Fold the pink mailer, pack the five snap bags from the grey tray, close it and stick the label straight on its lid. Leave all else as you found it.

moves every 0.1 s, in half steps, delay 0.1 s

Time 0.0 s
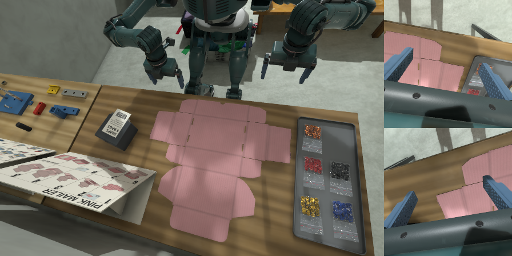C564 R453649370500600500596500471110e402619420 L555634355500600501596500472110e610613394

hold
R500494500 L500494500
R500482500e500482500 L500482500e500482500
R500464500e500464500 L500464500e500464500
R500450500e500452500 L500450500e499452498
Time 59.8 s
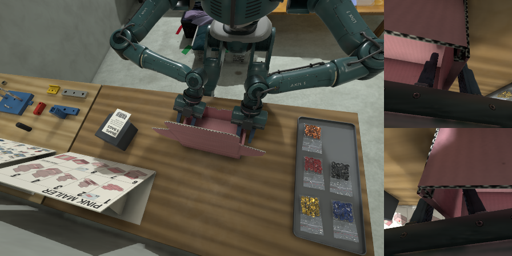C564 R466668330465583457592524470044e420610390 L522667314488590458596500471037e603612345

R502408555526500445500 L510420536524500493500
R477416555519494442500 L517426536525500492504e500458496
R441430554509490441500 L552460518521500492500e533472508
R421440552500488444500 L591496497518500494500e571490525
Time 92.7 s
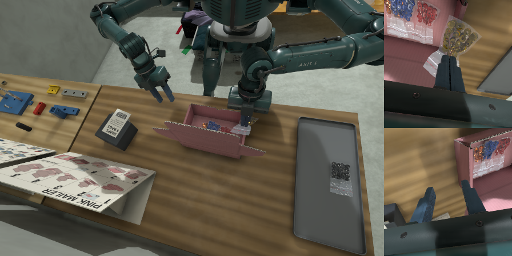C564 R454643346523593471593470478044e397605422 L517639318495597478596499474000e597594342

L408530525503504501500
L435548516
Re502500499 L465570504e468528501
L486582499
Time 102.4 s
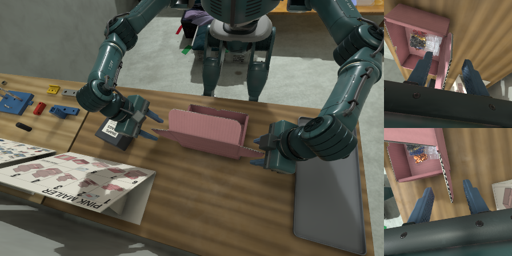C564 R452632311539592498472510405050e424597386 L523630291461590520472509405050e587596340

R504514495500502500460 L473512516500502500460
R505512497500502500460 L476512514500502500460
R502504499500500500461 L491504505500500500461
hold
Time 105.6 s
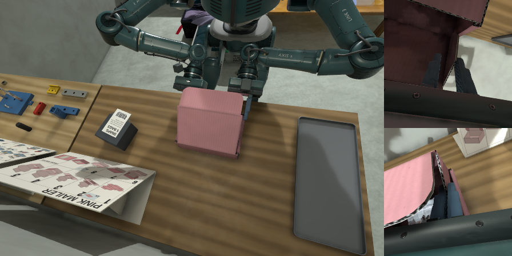C564 R470645331471543415407508536002e416595393 L518641324477537410597506477024e599609343

L565470468520542463500
L551460456525554455500
L528452460525558452540
R496506498 L508446470523560453540
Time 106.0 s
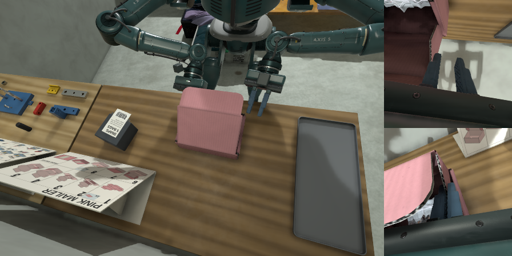C564 R470645331471543415407508536002e416595393 L529635322465555424587488452024e622595352

L497446479525560452540
L484448493526562450540
L470452508527564447539
L454462520527566447500
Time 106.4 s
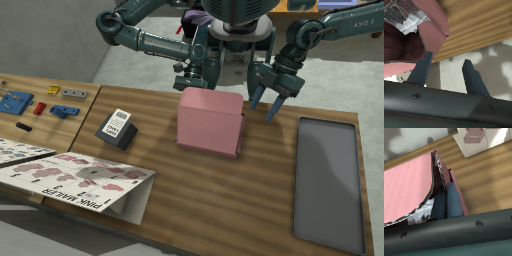C564 R470645331471543415407508536002e416595393 L529624317462580454551476417055e624580356

L440474529527566447500
L420490534527564447500e349460462
L408506536524560451500e332472472
L416524531519548461500
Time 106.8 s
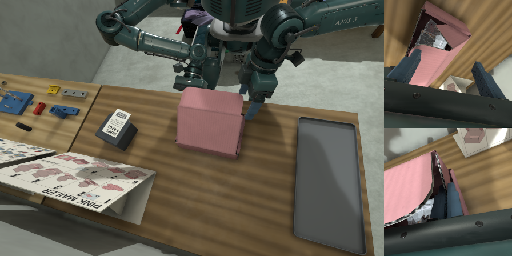C564 R470645331471543415407508536002e416595393 L517617323481597486498486401085e600570347

L442536523512532474500
L471528510506516487500
L489512502
hold
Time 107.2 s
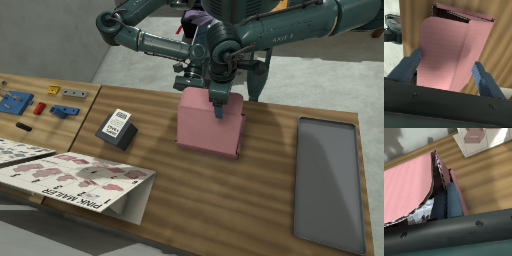C564 R470645331471543415407508536002e416596393 L504623328501600500471500404085e577570345

hold
hold
hold
L501502497
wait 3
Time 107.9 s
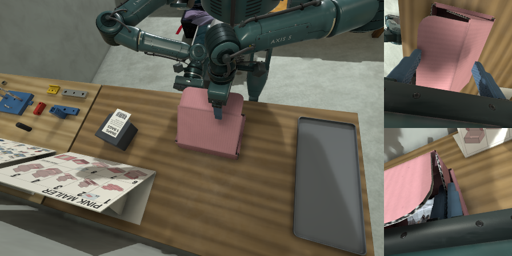C564 R470645331471543415407508536002e416596393 L503623328500600500471500404085e577571344

hold
L495510491500496500500
R497506499504502502522 L491520485500492500500
R498502504 L493516488
R503494510
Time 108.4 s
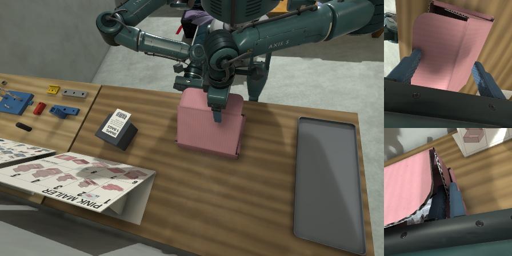C564 R470646332470544415407507536012e416596393 L502625326500600500474500403085e576572344

R513480534 L500500500
R523478554503498501500e513474490
R538506552513490502500e521466481
R552542532523484503500e532488472
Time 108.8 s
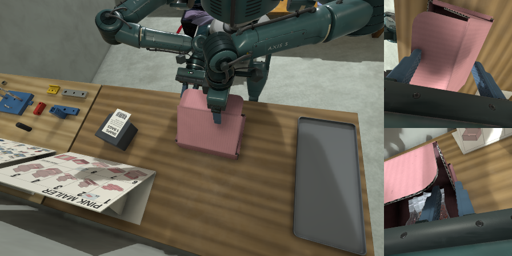C564 R473642340471545416407506535024e417594392 L502625326500600500474500403085e575572344

R568564504524484502500e546520461
R574566484520488502500e558530454 L500504500
R552556481 L502516503496498500500
R519544489 L501528506494500501500
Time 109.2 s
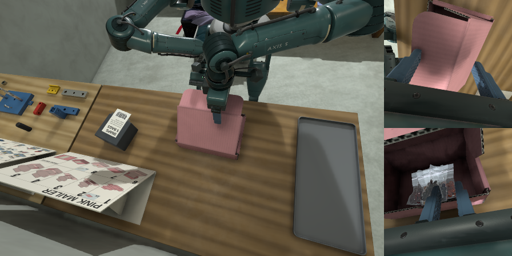C564 R487655340479557421403500526024e427595384 L502626326500600500474500403085e575572344

R499528498502498499500 L501534502492500502500
R497522502504498500500 L498536492490500503500
R497520502 L497540483488500503500e503506498
R497520502 L496542481488500503500
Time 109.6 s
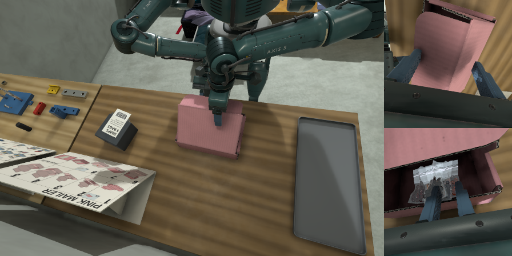C564 R488657339479556420403501525024e429598383 L502632326498600493475493404085e577574343

L496540481486500504500
L497540479486500504500
L497536479485500502500
L496532481485502502500
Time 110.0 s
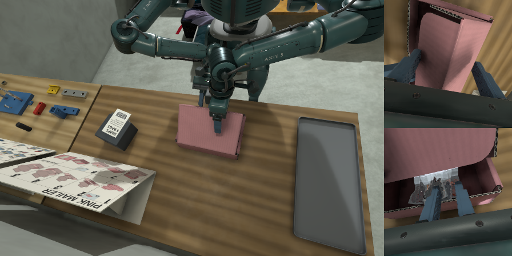C564 R488657339479556420403501525024e429598383 L502641323496599484475483405086e578576343

L497528490486502504500
L499528498489500504500
L501528506492500502500
L503534512496500500497e502504499
